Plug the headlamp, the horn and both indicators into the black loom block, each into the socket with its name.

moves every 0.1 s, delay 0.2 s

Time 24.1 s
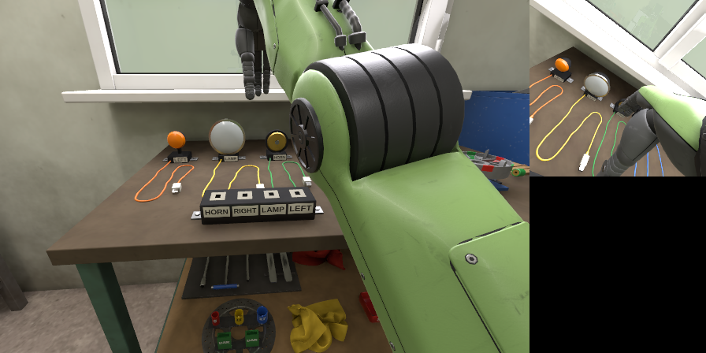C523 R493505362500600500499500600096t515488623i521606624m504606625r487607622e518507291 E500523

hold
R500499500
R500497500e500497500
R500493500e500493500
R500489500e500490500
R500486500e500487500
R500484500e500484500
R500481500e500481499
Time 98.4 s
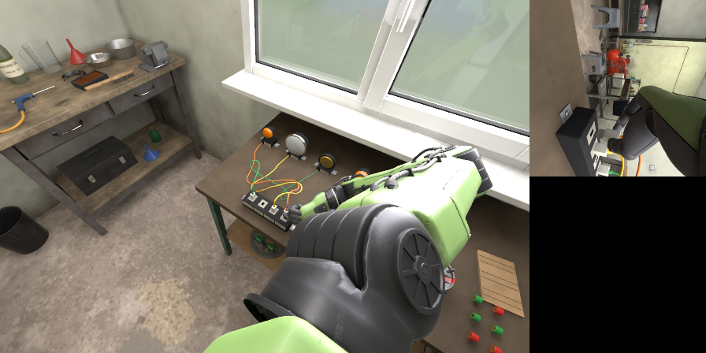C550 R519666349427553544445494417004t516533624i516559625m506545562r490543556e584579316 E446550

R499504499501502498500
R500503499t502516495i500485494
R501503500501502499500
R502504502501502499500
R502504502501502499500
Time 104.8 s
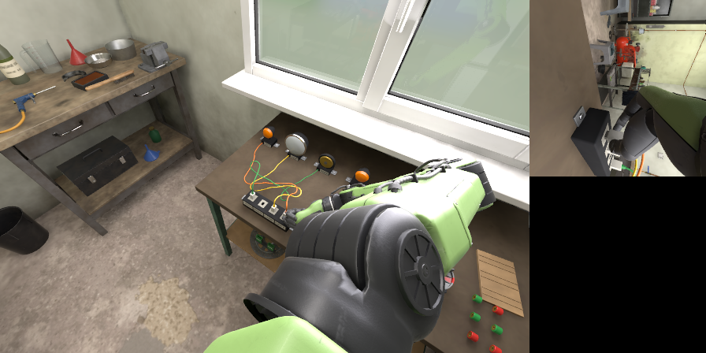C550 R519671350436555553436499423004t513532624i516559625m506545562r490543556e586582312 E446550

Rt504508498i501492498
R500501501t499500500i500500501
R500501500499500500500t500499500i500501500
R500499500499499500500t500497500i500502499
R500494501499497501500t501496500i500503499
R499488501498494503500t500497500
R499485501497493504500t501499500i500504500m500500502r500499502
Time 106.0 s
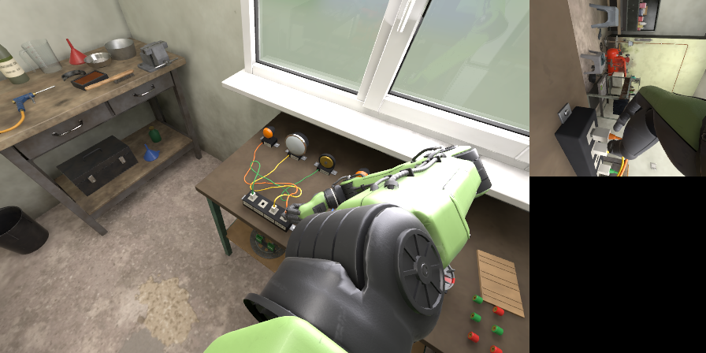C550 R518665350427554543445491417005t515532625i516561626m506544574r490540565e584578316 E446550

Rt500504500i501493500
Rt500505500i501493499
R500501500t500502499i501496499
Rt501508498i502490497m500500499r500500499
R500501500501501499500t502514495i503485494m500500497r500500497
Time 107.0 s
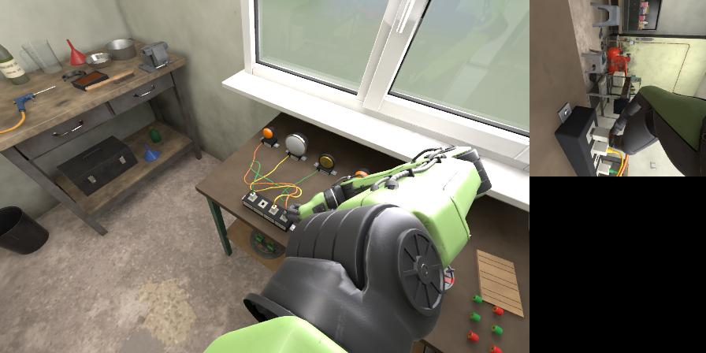C550 R518666350428554544444493418000t514538624i519553626m506544570r490540562e584579316 E446550

R503507503501503498500
R504507504501503497500m500500497r500501497
R505508505501503497500
R505509505501503497500t504515495m500500497
R505508505501503497500m500501498r500501499
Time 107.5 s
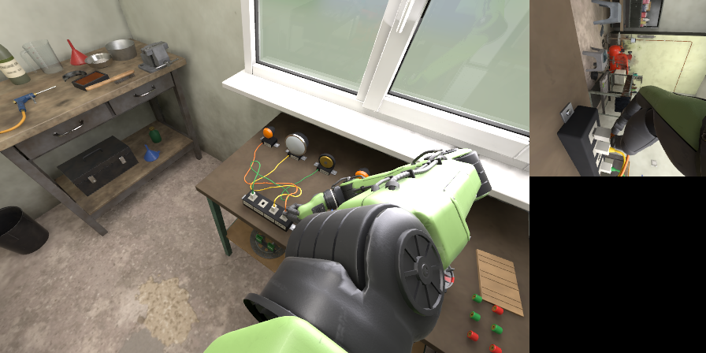C550 R519666351430554546442494419000t512538624i518554626m506544565r490541557e584580317 E446550

R504506505t503511497i500485495
Rt503507498i500489496m500501501r500501500
Rm500500502r500500502
Ri502487496m500499503r500500503
Rm500499503
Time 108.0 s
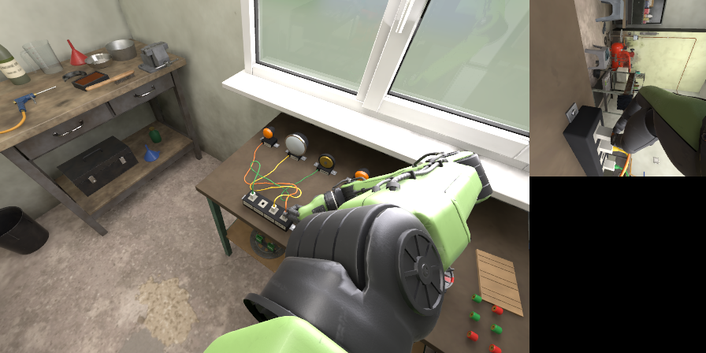C550 R519668351431554548440495420000t513541623i516557627m506545565r490542557e585580316 E446550

R502505504
Rr500499501
R502505505500502498500
hold
hold
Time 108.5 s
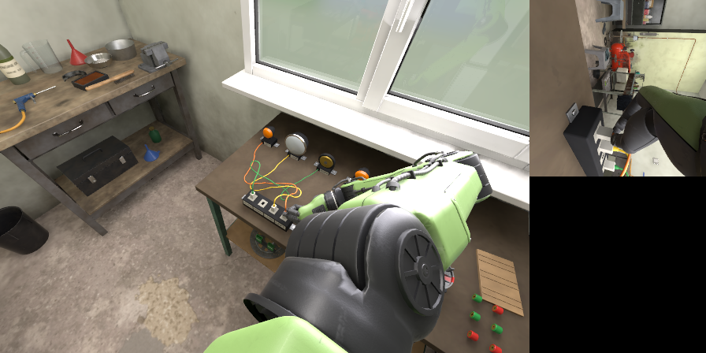C550 R519667351431554548440495420000t513541623i516557627m506544567r490541560e585580316 E446550

R500501502500500499500t502503499i502488496m500500501r500500501
R498498500499498500500t502495500i501497498m500500503r500500503
R499496500498497501500t501487501i499508499m500500506r500499505
R501494499498496502500t500486501i499513499r500499505
R505490495496495502500t500488500i499513499
R509486494492493503500t500495500i499507500m500500501
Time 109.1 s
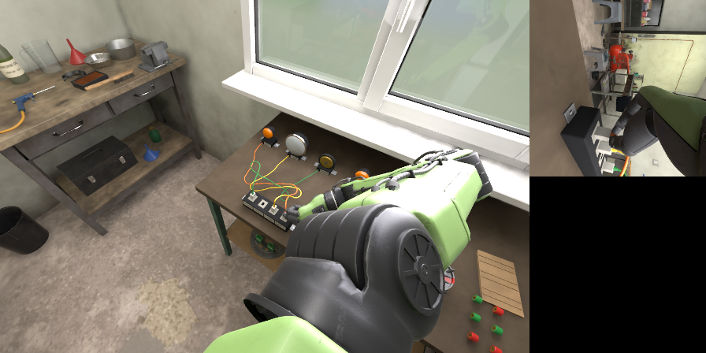C550 R519666350429554545443493418004t515533624i516560626m506544572r490540564e584579315 E446550

R511479496487492504500i500502500
R512474499481492503500
R510471504476494500500i500499500
R508471507474497496500
R512476508473501493500
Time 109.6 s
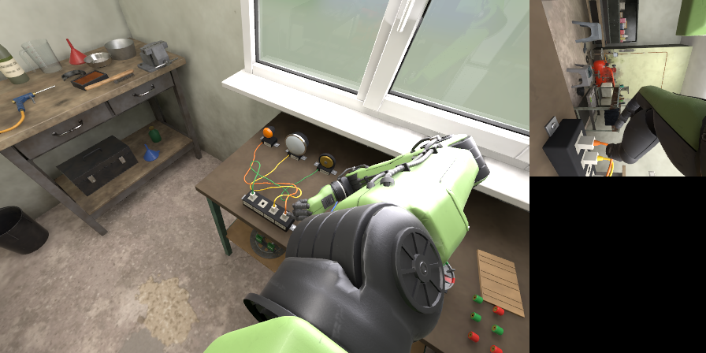C550 R524656347422559522454470416016t515525624i515569625m506544574r490540566e581573322 E446550

R518483507474504490500
R525490504475506488500
R530495502476508486500
R534500499477510485500
R537503497478511485500
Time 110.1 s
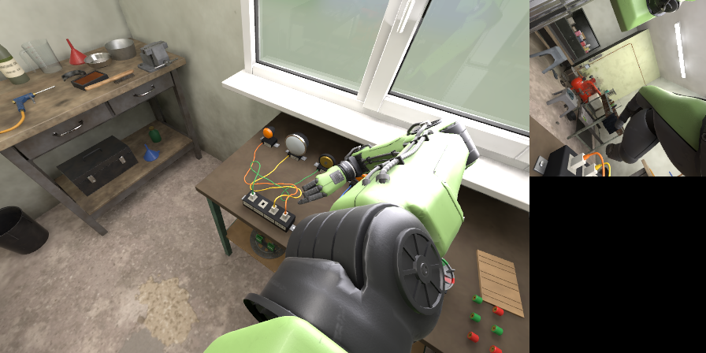C550 R534648350434575493443443441016t515525624i515569625m506544574r490540566e579571325 E446550

R538505496480513485500
R539506496481514484500
R539505495482516484500
R538504495482517485500
R536504496482517486500
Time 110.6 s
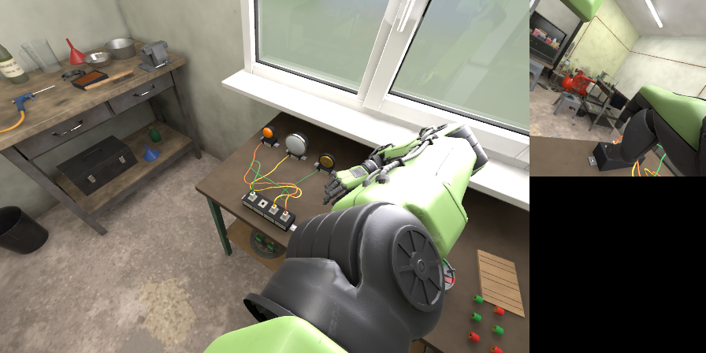C550 R556650348453585474417448480016t515525624i515569625m506544574r490540566e582572321 E446550

R534504498483518486500
R532503499483519487500
R529501499484520487500
R528502499484520488500
R526501500484520490500
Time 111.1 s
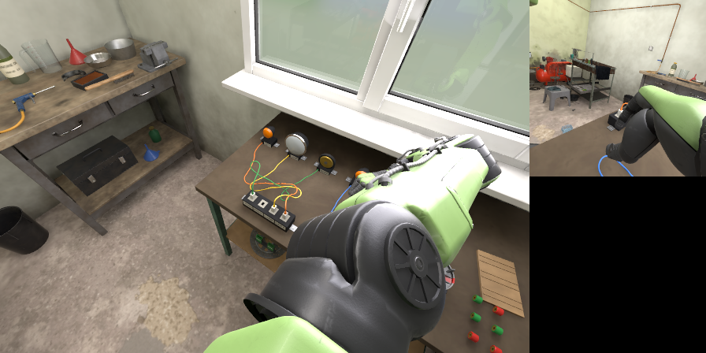C550 R575652346464585461407472525016t515525624i515569625m506544574r490540566e585574316 E446550

R523501501487519492500
R518501501489516494500
R513500500492512495500
R509500500494509497500
hold
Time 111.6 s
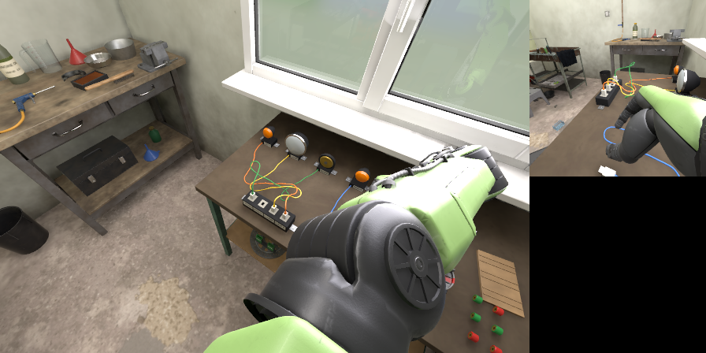C550 R587652346462579452419497559016t515525624i515569625m506544574r490540566e587576313 E446550

R501500500
hold
hold
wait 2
R500500501500500499500
hold
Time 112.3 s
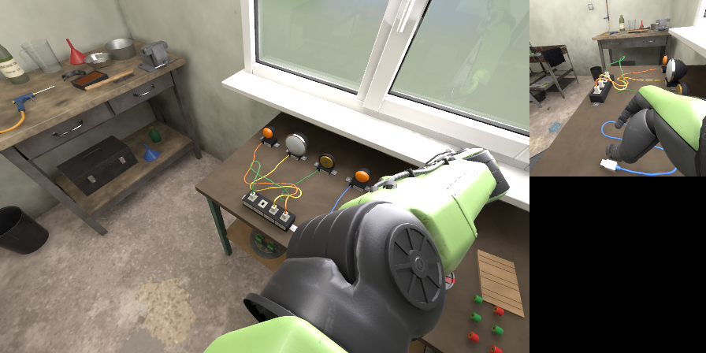C550 R589652346461578452423501564016t515525624i515569625m506544574r490540566e587577313 E446550

R499500500500500500500
hold
hold
R500500500
R500504500e500505500
R500511500e500512500
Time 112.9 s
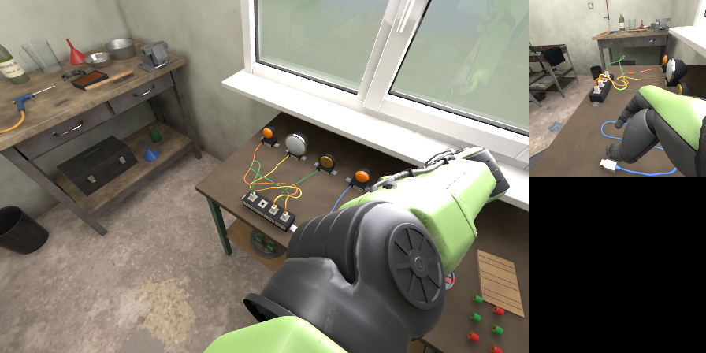C550 R589652346461579452423501564016t515525624i515569625m506544574r490540566e587577313 E446550

R500519500e500519500
R500525500e500522499
R501529500e501524498
R501526500e500523499
R501523501e500522500
